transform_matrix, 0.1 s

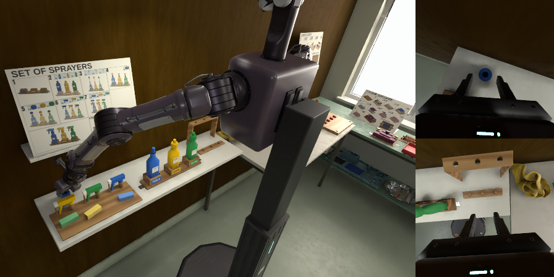R 413 -298 1053, 18 0 -98, -1 -100 0, 40. L 567 528 849, 50 12 -86, 25 -97 0, 55. Base. Camera -351 731 1691, 55 -65 -53, -70 -70 13
right matrix: 0.983 -0.012 0.183 0.413 -0.011 -1.000 -0.003 -0.298 0.183 0.001 -0.983 1.053; gripper: 0.040
left matrix: 0.830 0.245 0.501 0.567 0.212 -0.969 0.124 0.528 0.516 0.003 -0.857 0.849; gripper: 0.055
base: 0.000 0.000 0.000

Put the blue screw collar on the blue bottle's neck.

right matrix: 0.983 -0.012 0.181 0.413 -0.011 -1.000 -0.003 -0.298 0.181 0.001 -0.983 1.053
left matrix: 0.830 0.246 0.500 0.569 0.213 -0.969 0.123 0.527 0.515 0.004 -0.857 0.847
